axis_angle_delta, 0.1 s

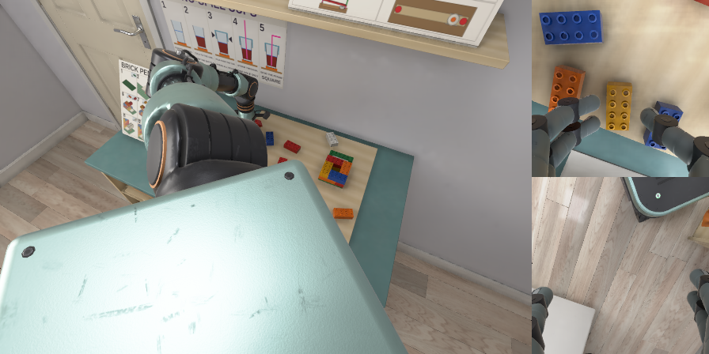R 248 -331 744, 0 0 -100, 34 94 0, 126, tips 0 -75 146, 12 74 147, -12 74 147. L 233 729 876, 1 -1 -100, -40 -92 0, 38, tips 0 28 145, 12 -27 146, -12 -27 147. Base. Head 71 55. Camera 74 70 1588, 19 53 -82, 94 -33 0

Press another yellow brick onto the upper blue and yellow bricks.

right position: 0.0 0.0 0.0; index: 0.0 0.0 0.0; middle: 0.0 0.0 0.0
left position: -1.1 0.7 -0.8; rotation: 0.80 0.60 -0.07 0.4; gripper: 3.8; thumb: 0.0 0.0 0.0; index: 0.0 0.0 0.0; middle: 0.0 0.0 0.0
base: 0.0 0.0 0.0
